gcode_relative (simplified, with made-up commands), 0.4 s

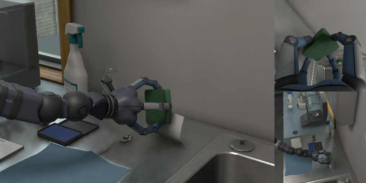R 444 -177 1024, 92 -29 -25, -21 -93 29, 63, tips 0 -40 147, 46 0 147, 0 39 146, -47 1 147. Base. Camera -495 -768 1498, 76 53 -36, 57 -82 0

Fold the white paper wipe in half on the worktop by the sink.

G91 G1 X9.3 Y-2.2 Z-4.5 A2.9 B14.3 C0.4 S62.0
